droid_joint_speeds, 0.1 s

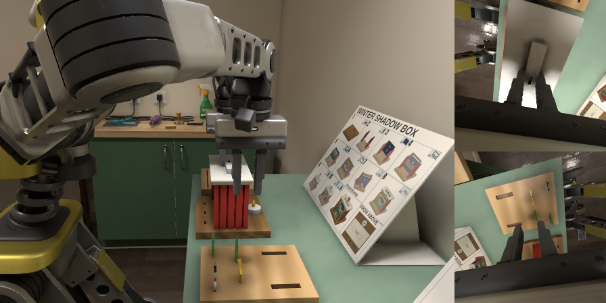R joints 127 52 -115 118 -68 85 -26, 374 -206 190, 0 0 -100, -100 7 0, 24. L joints 120 20 -112 107 -65 73 -16, 380 40 155, 0 0 -100, 100 -6 0, 19. Torso joints 370. Base. Camera 260 -723 409, 14 95 -29, 99 -14 2

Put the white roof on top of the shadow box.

[0.00, 0.00, 0.00, 0.00, 0.00, 0.00, 0.00, 0.78, 0.00, 0.00, 0.00, 0.00, 0.00, 0.00, 0.00, 0.69, 0.000, 0.000, 0.000, 0.00]
